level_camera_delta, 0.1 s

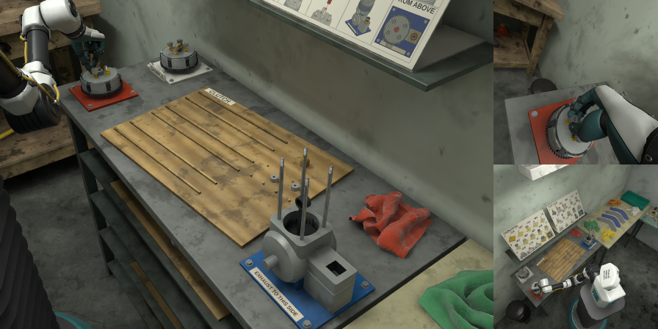R -460 663 1334, -1 100 0, 23 0 97, 6, tips 12 36 124, 24 55 125, 5 59 125, -10 42 56, -22 42 51. Base. Camera 759, 0 61 79, 100 0 0

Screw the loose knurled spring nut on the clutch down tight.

R502500501500510499494t515529487i497488495m500485492r500500500l501499500 B500500500
